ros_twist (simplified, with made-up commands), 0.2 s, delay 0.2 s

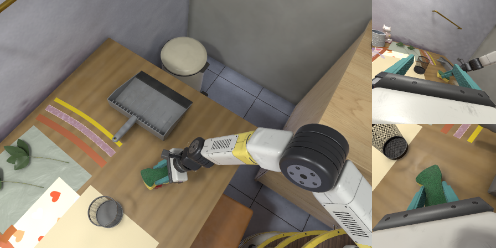R 746 -257 27, 50 25 -83, 44 -90 0, 46. L 614 102 247, 76 -65 -7, -63 -75 20, 110. Camera 622 -63 1026, 8 -39 -92, -95 -31 4

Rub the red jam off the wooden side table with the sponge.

right_twist: {linear: {x: 0.011, y: -0.011, z: 0.002}, angular: {x: 0.00, y: 0.00, z: 0.00}}
right_gripper: {position: 0.043}
left_twist: {linear: {x: 0.000, y: 0.000, z: 0.000}, angular: {x: 0.00, y: 0.00, z: 0.00}}
left_gripper: {position: 0.110}
